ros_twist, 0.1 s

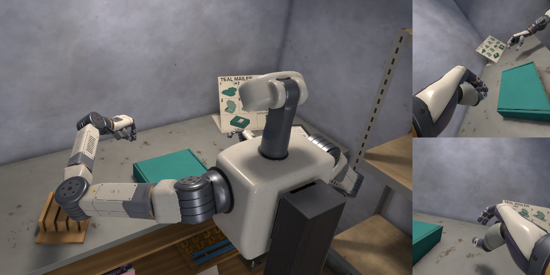R 606 -321 973, 70 43 -58, 69 -17 70, 41, tips 15 19 124, 23 75 125, 6 75 125, -10 40 66, -21 39 59. L 652 146 1101, 16 -39 -91, -37 83 -42, 0, tips 15 -41 124, 24 -50 125, 7 -50 125, -9 -42 60, -21 -40 54. Base. Camera -527 625 1923, 69 -49 -54, -53 -84 8

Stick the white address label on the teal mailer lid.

right_twist: {linear: {x: -0.074, y: -0.496, z: 0.066}, angular: {x: -0.55, y: -0.33, z: -1.29}}
right_gripper: {position: 0.041}
right_thumb: {thumb_x: 0.000, thumb_y: 0.000, thumb_z: 0.000}
right_index: {index_x: 0.000, index_y: 0.000, index_z: 0.000}
right_middle: {middle_x: 0.000, middle_y: 0.000, middle_z: 0.000}
right_ring: {ring_x: 0.000, ring_y: 0.000, ring_z: 0.000}
right_little: {little_x: 0.000, little_y: 0.000, little_z: 0.000}
left_twist: {linear: {x: 0.000, y: 0.000, z: 0.000}, angular: {x: 0.00, y: 0.00, z: 0.00}}
left_gripper: {position: 0.000}
left_thumb: {thumb_x: 0.000, thumb_y: 0.000, thumb_z: 0.000}
left_index: {index_x: 0.000, index_y: 0.000, index_z: 0.000}
left_middle: {middle_x: 0.000, middle_y: 0.000, middle_z: 0.000}
left_ring: {ring_x: 0.000, ring_y: 0.000, ring_z: 0.000}
left_little: {little_x: 0.000, little_y: 0.000, little_z: 0.000}
cmd_vel: {linear: {x: 0.000, y: 0.000}, angular: {z: 0.00}}
